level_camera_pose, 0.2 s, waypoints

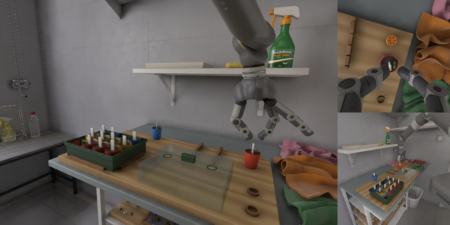R 275 158 507, 19 98 9, 95 -16 -28, 13, tips 0 -19 176, 30 125 157, 0 17 178, -30 124 157. Base. Camera 294, 1 19 98, 100 -3 0
R569539377519598509595484472013t500500500i500500500m500500500r500500500 B500500500

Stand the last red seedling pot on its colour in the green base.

R568539377519598509595484473013t500499500i500499500
